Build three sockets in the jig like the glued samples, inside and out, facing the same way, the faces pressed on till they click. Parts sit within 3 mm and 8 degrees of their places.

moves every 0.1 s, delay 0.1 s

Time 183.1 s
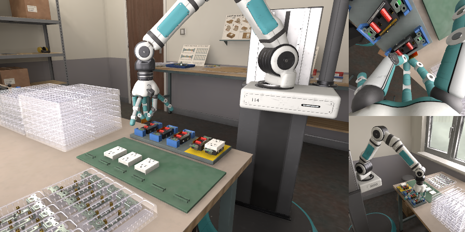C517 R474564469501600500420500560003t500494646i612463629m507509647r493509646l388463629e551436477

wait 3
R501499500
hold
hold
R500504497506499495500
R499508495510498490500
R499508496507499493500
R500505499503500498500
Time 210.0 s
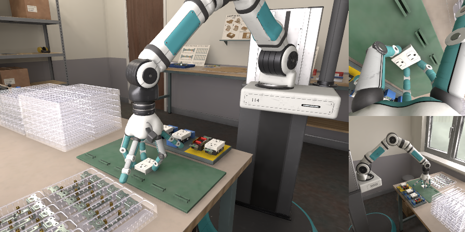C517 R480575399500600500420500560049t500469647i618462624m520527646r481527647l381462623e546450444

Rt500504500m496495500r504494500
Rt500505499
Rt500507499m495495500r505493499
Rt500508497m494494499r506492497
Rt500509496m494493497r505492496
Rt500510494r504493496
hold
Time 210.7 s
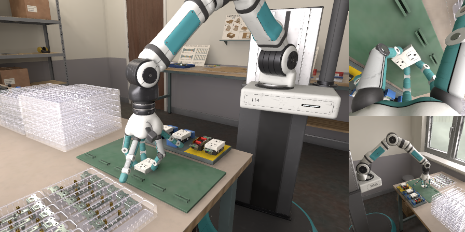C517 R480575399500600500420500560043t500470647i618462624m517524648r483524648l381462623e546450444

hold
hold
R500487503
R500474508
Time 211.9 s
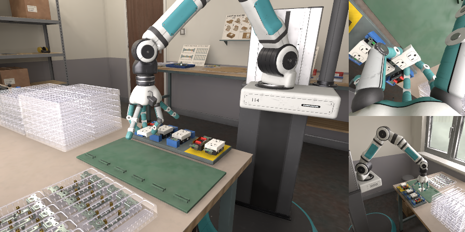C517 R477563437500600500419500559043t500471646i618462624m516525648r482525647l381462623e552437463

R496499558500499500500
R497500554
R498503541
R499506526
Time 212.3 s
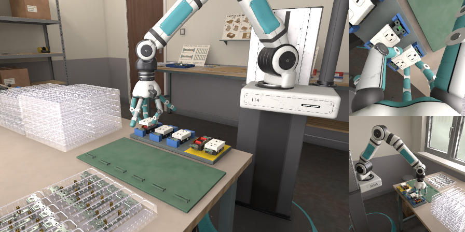C517 R475563462500600499419501558043t500471646i618462624m516525648r482525647l381462623e552435473

R500504512
R500501503
hold
R501499500501500500500
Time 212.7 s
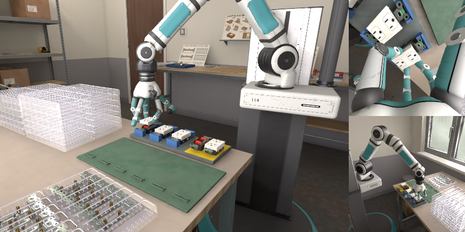C517 R475565466500600499419500558043t500471646i618462624m516525648r482525647l381462623e551435476

R501499500
hold
hold
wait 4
R501503499501500502500
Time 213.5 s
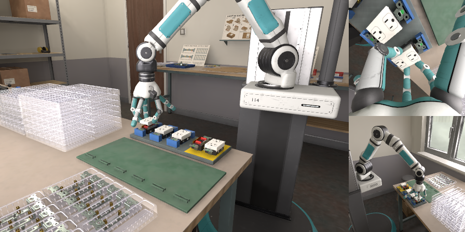C517 R475565466500600500419500558043t500471646i618462624m516525648r482525647l381462623e551435476

R502507498501499504500
R502507499501499503500
R501506501
R501505501500500501500
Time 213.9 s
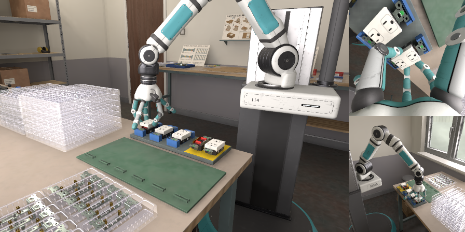C517 R475567466497600502418496557043t500471646i618462624m516525648r482525647l381462623e551435475

R501503500
R500501500
R500500500
hold
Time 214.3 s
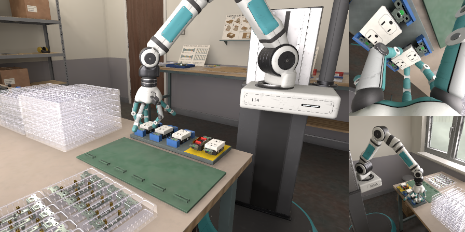C517 R475569466496600502418496557043t500471646i618462624m516525648r482525647l381462623e550436475

hold
Rt500489500m504505500r496506500
Rt500490499m503504499r496505500
Rt500491498m503504499r496505499
Rt500496500m504505500r498503500
Rt500500501m503502500r499501500
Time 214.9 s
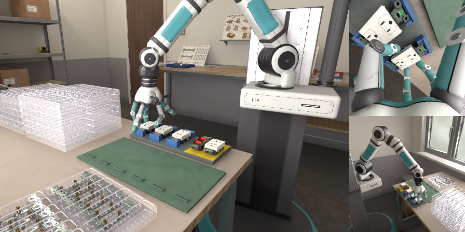C517 R475569466496600502418496557055t500462645i618462624m519528647r479529647l381462623e550436475

Rt500502502
hold
hold
hold
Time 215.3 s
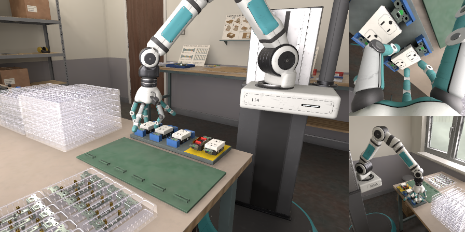C517 R475569466496600502418496557058t500463646i618462624m521530647r478530647l381462623e550436475

hold
R502494500499500499500i500501500l501500501
R503489499499500497500i500501500
R502488500499500497500i500500499l501500501
R502491500499500498500i502499497l502500502
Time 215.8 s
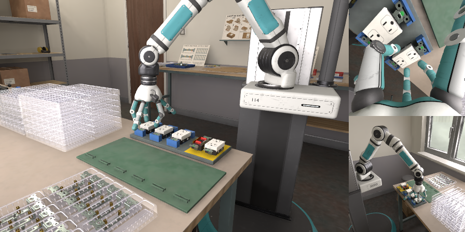C517 R476567465498600501418498557058t500463646i616463626m522530647r478530647l382462624e551435475

R502495500
Ri504498495
R501499500
hold
Rt500511501m494492500r506492500
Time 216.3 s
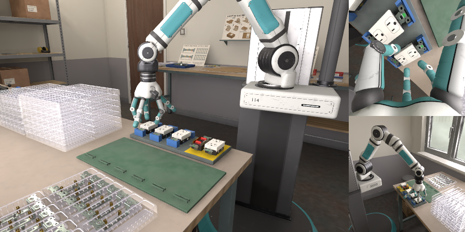C517 R476565465500600500418500557058t500463646i615462627m522530647r478530647l384462626e552435475

Rt500510503m496494501r504494501
Rt500511502m496494501r504494501
Rt500513499m496494501r504494501
Rt500511498m496494501r505494501
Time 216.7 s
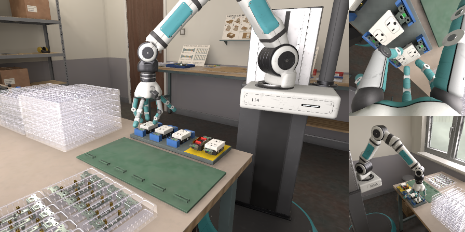C517 R476565465500600500418500557041t500474649i615462627m517524648r482524648l384462626e552435475

Rm495493499r505493499
Rm494492498r506492498
hold
hold
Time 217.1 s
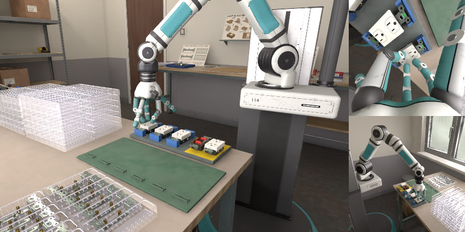C517 R476565465500600500418500557022t500484647i615462627m512516648r488516648l384462626e552435475

hold
Rm499499500
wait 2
R501502500
R501506500
R500508501
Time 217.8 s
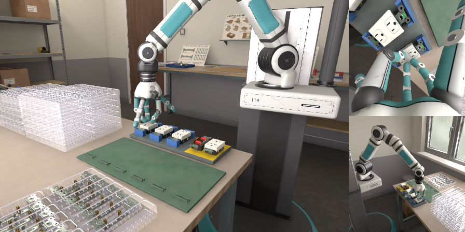C517 R476565465500600500418500557017t500484647i615462627m509513647r490514647l384462626e552435475

R500507501
R501510500r501500500
R501513500m501501500
R501513500500500499500r502500500
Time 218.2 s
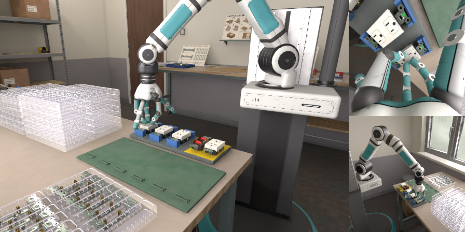C517 R476567465499600500418500557016t500484646i615462627m509513646r490513646l384462626e551436475

Rr502500501
Rm502501501
Rm502501502r503500502
R501510500i498501502m500500501r500500501l503501503
R502501499
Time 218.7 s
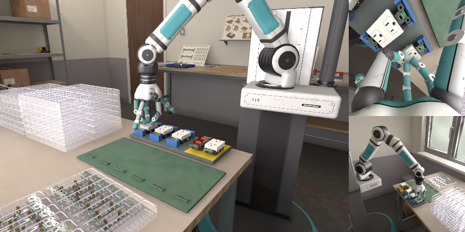C517 R476567465500600500418500558016t500484646i615462627m510513646r491512647l384462626e550436475

R507491496r500501500
R522488485
R536492475
R535500475
